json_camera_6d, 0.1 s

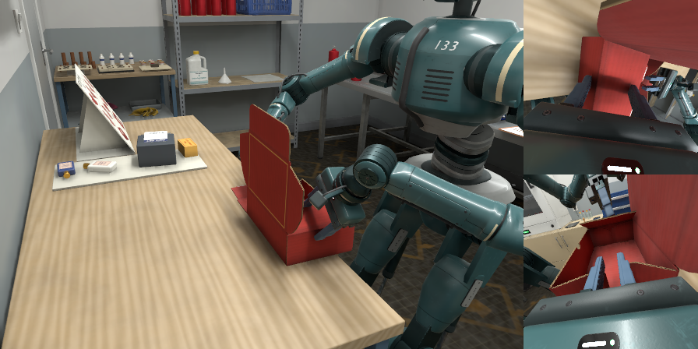R 50 46 1026, 39 48 -79, -92 13 -37, 23. L 111 93 856, -40 51 76, -28 -86 43, 66. Base. Camera 517, 1 -92 -40
{"right": {"position": [0.050, 0.046, 1.026], "rotation": [0.078, -0.867, -0.492, -0.918, 0.130, -0.374], "gripper": 0.023}, "left": {"position": [0.111, 0.093, 0.856], "rotation": [-0.874, 0.042, -0.484, -0.280, -0.857, 0.432], "gripper": 0.066}, "base": [0.000, 0.000, 0.000]}

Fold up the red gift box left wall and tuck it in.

{"right": {"position": [0.049, 0.059, 1.036], "rotation": [0.092, -0.854, -0.512, -0.920, 0.123, -0.371], "gripper": 0.024}, "left": {"position": [0.106, 0.099, 0.869], "rotation": [-0.889, -0.015, -0.458, -0.340, -0.647, 0.682], "gripper": 0.066}, "base": [0.000, 0.000, 0.000]}
